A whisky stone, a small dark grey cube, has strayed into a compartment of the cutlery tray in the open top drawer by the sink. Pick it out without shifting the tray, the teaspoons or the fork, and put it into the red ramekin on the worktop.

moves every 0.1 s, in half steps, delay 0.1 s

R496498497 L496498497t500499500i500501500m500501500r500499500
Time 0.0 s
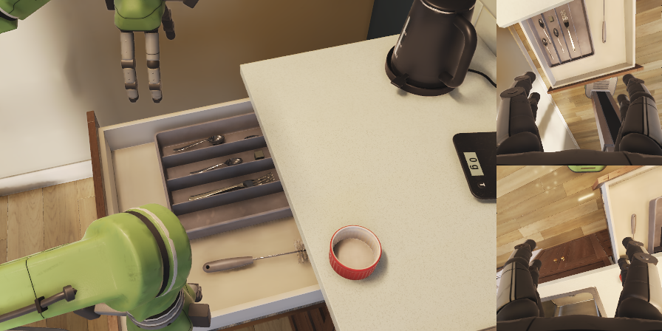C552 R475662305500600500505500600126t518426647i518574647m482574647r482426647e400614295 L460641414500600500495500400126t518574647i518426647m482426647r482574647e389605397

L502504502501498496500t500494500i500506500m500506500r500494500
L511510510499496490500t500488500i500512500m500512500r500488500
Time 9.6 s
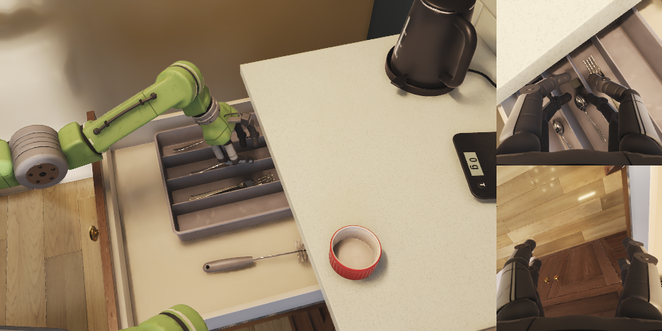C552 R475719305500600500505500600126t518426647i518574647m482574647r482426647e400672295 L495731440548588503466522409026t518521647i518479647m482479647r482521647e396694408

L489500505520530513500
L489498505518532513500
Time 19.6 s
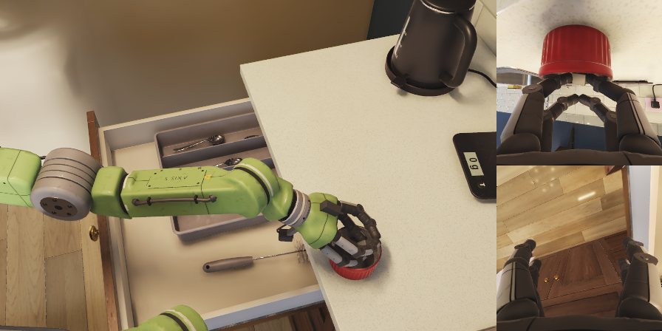C552 R475719305500600500505500600126t518426647i518574647m482574647r482426647e400672295 L550703364582556491510500599018t518516647i518482646m482493643r482507643e422674377

Li500499500
Lt500502500i500499500m500498500r500502500
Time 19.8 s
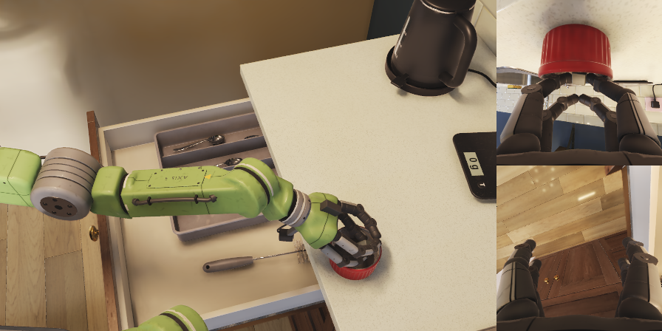C552 R475719305500600500505500600126t518426647i518574647m482574647r482426647e400672295 L550703364582556491510500599020t518518647i518481647m482492643r482508643e422674377

Lt500502500i500498500m500497500r500503500
Lm500493501r500507501
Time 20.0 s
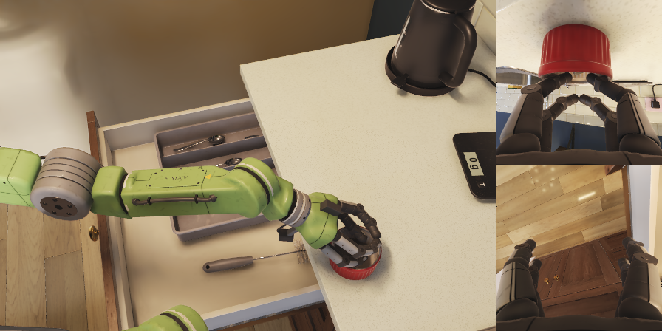C552 R475719305500600500505500600126t518426647i518574647m482574647r482426647e400672295 L550703364582556491510500599021t518518647i518481646m482492643r482508643e422674377

Li500499500m500492502r500508502
Lm500492502r500508502
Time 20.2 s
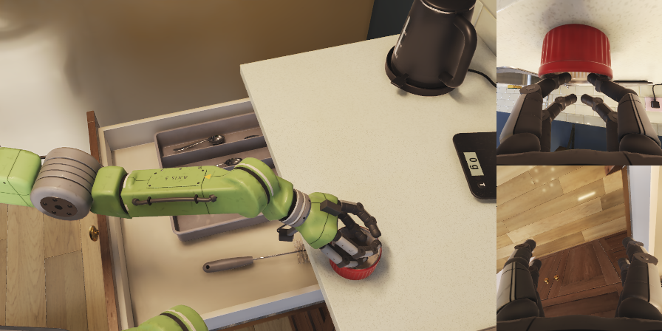C552 R475719305500600500505500600126t518426647i518574647m482574647r482426647e400672295 L550703364582556491510500599024t518519647i518480647m482487644r482513644e422674377

Li500501500m500494502r500506502
hold
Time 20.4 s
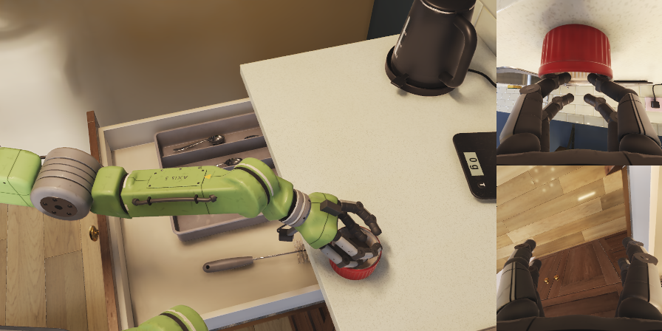C552 R475719305500600500505500600126t518426647i518574647m482574647r482426647e400672295 L550703364582556491510500599024t518519647i518480647m482483645r482517645e422674377

hold
L496484499
L494466499
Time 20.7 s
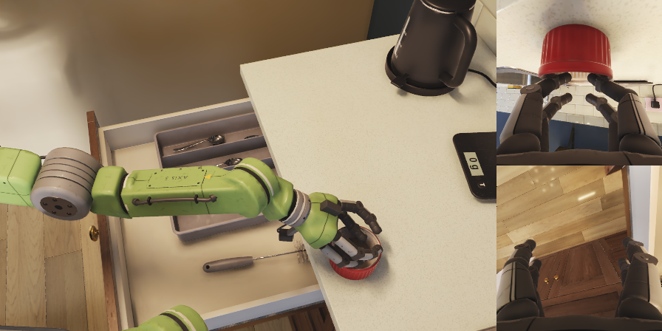C552 R475719305500600500505500600126t518426647i518574647m482574647r482426647e400672295 L550703364582556491510500599023t518519647i518481647m482481646r482519646e422674377

L490446501
L484436502t500502499i500498500m500497500r500503500
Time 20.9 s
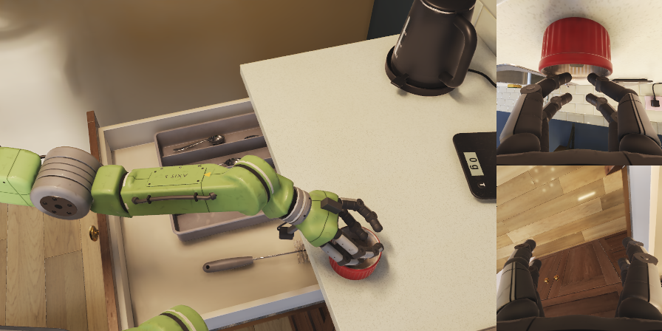C552 R475719305500600500505500600126t518426647i518574647m482574647r482426647e400672295 L550700364582556491510500599023t518519647i518481647m482481646r482519646e422673377

L473422502t500508499i500492500m500492500r500508500
L463418503t500513499i500487500m500487500r500513500
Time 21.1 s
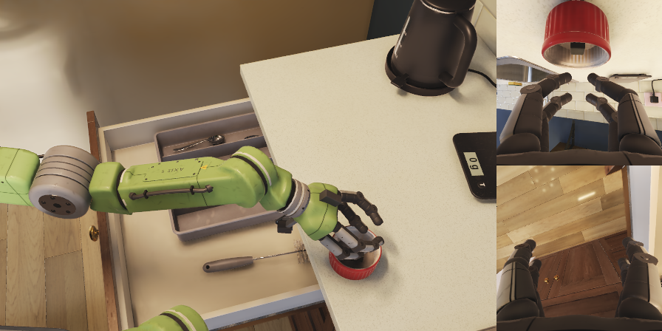C552 R475719305500600500505500600126t518426647i518574647m482574647r482426647e400672295 L549694365582556491510500599023t518520647i518480647m482480646r482520646e421672377

L465430503t500511500
L475450503i500493500r500507500
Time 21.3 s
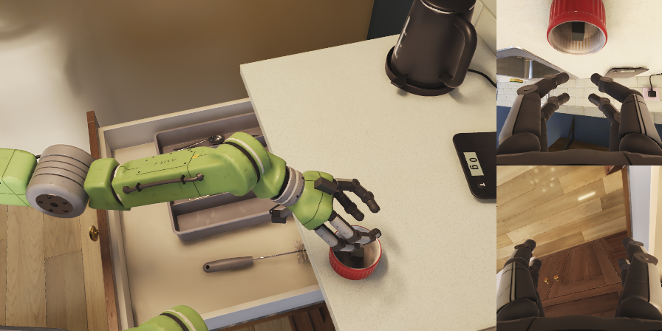C552 R475719305500600500505500600126t518426647i518574647m482574647r482426647e400672295 L545684365582556491510500599041t518529646i518472647m482472646r482528646e419672378

L488476500
hold
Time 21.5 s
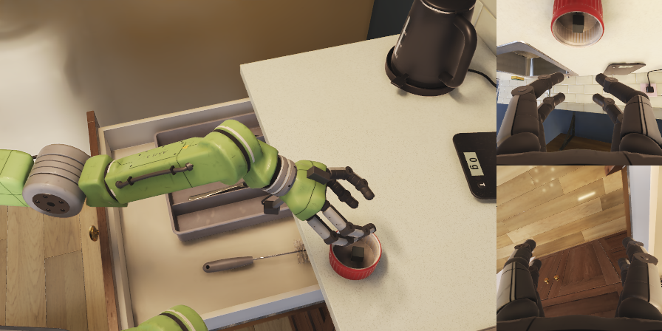C552 R475719305500600500505500600126t518426647i518574647m482574647r482426647e400672295 L543680365582556491510500599048t518532646i518468647m482468646r482532646e419672378

L498498500
hold
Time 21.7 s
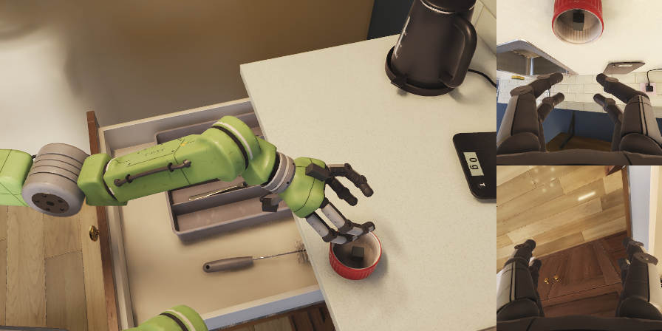C552 R475719305500600500505500600126t518426647i518574647m482574647r482426647e400672295 L543679365582556491510500599049t518533646i518467647m482468646r482532646e419671378

hold
hold
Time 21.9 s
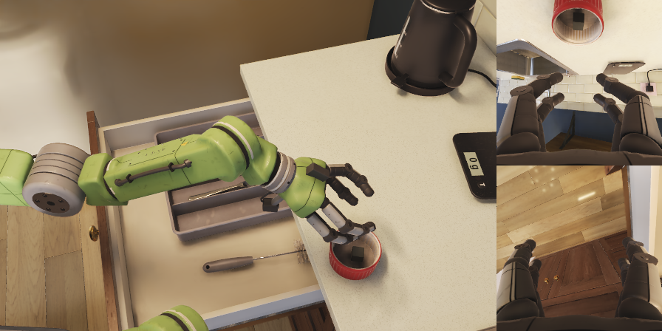C552 R475719305500600500505500600126t518426647i518574647m482574647r482426647e400672295 L543679365582556491510500599049t518533646i518467647m482467646r482533646e419671378

L496498499
hold
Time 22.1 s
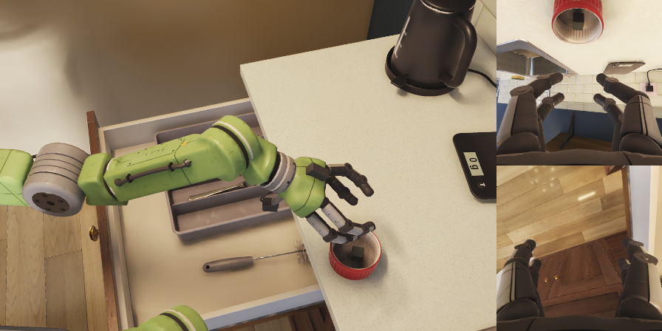C552 R475719305500600500505500600126t518426647i518574647m482574647r482426647e400672295 L543679365582556491510500599049t518533646i518467647m482467646r482533646e419671378

hold
hold
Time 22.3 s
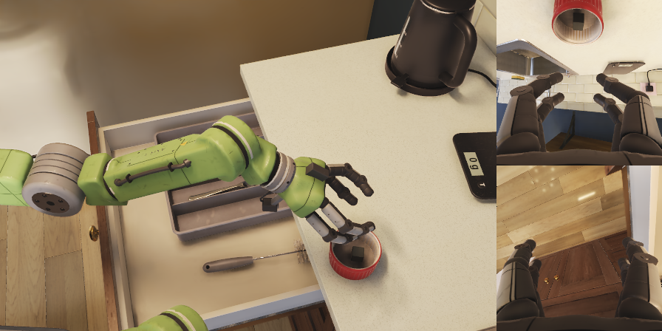C552 R475719305500600500505500600126t518426647i518574647m482574647r482426647e400672295 L543679365582556491510500599049t518533646i518467647m482467646r482533646e419671378

hold
hold
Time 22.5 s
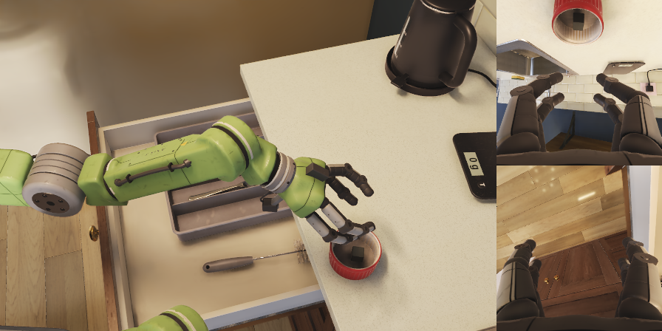C552 R475719305500600500505500600126t518426647i518574647m482574647r482426647e400672295 L543679365582556491510500599049t518533646i518467647m482467646r482533646e419671378

done
